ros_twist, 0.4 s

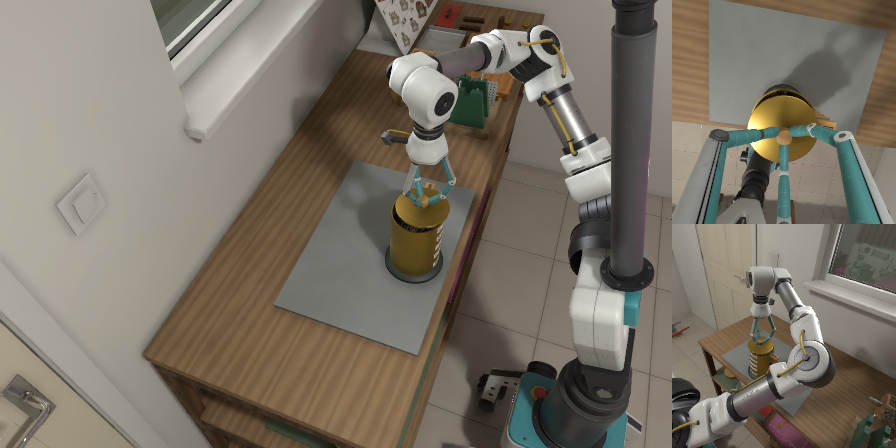R 497 -78 240, -1 -2 -100, -34 -94 2, 17, tips 0 -14 197, 12 8 198, -14 8 198. Camera 278 726 1156, 31 -56 -77, -90 -42 -6

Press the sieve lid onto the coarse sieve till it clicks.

twist: {linear: {x: 0.008, y: 0.002, z: -0.005}, angular: {x: -0.01, y: 0.00, z: 0.00}}
gripper: {position: 0.038}
thumb: {thumb_x: 0.000, thumb_y: 0.000, thumb_z: 0.000}
index: {index_x: 0.000, index_y: 0.000, index_z: 0.000}
middle: {middle_x: 0.000, middle_y: 0.000, middle_z: 0.000}
